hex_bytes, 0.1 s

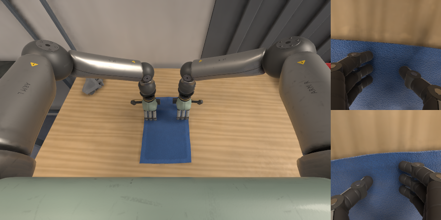R 94 674 410, -1 100 -1, -1 -1 -100, 42, tips 0 -31 145, 23 29 147, 0 29 146, -23 29 146. L -80 675 406, 0 100 0, 2 0 100, 42, tips 0 31 145, 23 -29 146, 0 -29 146, -23 -29 146. Base. Head 0 57. Camera 1498, 0 84 54, 100 0 0

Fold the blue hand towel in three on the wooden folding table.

80080080C800800800AAE8008008008008008008008008008008008007F8802811800800800AA6800800800800800800800800800800800800800800800800800
